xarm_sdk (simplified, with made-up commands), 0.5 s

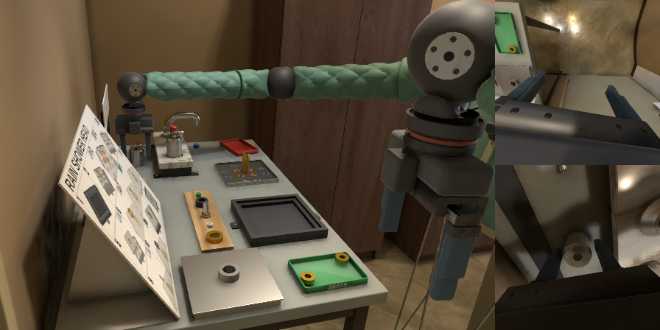R 1004 -373 39, 0 0 -100, -98 -18 0, 60. L 560 469 252, 0 0 -100, 0 100 0, 110. Base. Camera 784 811 493, -10 -92 -38, -99 9 5
right.set_servo_cartesian([1004.3, -373.0, 38.7, 179.9, 0.0, -79.9])
right.set_gripper_position(462)
left.set_servo_cartesian([560.4, 468.8, 251.9, 179.9, -0.2, -179.9])
left.set_gripper_position(850)
base.move(0.0, 0.0, 0.0)

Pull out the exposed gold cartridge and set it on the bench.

right.set_servo_cartesian([1003.8, -373.2, 73.9, 180.0, -0.1, -79.9])
left.set_servo_cartesian([560.0, 469.2, 252.2, 179.9, -0.1, -180.0])
